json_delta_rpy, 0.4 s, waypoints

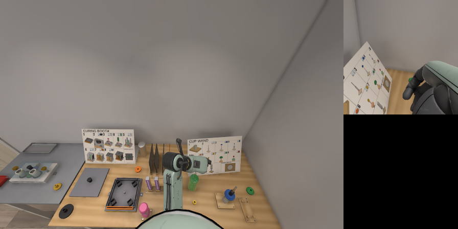R 504 -73 308, 48 0 -87, -1 -100 0, 32, tips 22 21 131, 22 91 133, 8 53 90, -13 49 79. Head 9 40. Camera 114 13 979, 76 12 -64, 16 -99 0

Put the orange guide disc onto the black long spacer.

{"arm": {"position": {"x": 33.5, "y": 146.4, "z": -0.3}, "rotation": {"roll": 0.0, "pitch": 0.9, "yaw": 10.3}, "thumb": {"thumb_x": 0.0, "thumb_y": 0.0, "thumb_z": 0.1}, "index": {"index_x": 0.0, "index_y": 0.0, "index_z": 0.1}, "middle": {"middle_x": 0.0, "middle_y": -0.3, "middle_z": -0.4}, "ring": {"ring_x": 0.0, "ring_y": 0.0, "ring_z": -0.1}}}
